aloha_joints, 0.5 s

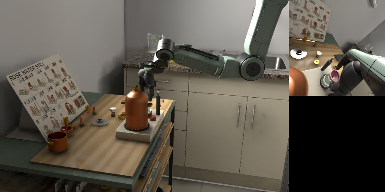R joints -16 5 103 -36 -90 61, 569 23 993, 2 -3 -100, 64 -77 4, 29, tips 19 23 148, 20 90 150, 8 52 89, -13 48 80. Torso joints 838. Base. Camera 222 1445 1504, 23 -91 -33, -97 -24 1
[-0.282, 0.080, 1.801, -0.621, -1.571, 1.063, 0.25, 0.019, 0.023, 0.148, 0.020, 0.090, 0.150, 0.008, 0.052, 0.089, -0.013, 0.048, 0.080, 0.838, 0.000, 0.000, 0.000]

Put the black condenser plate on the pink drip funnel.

[-0.282, 0.090, 1.845, -0.621, -1.615, 1.032, 0.26, 0.020, 0.023, 0.148, 0.020, 0.090, 0.150, 0.008, 0.052, 0.090, -0.013, 0.049, 0.080, 0.838, 0.000, 0.000, 0.000]
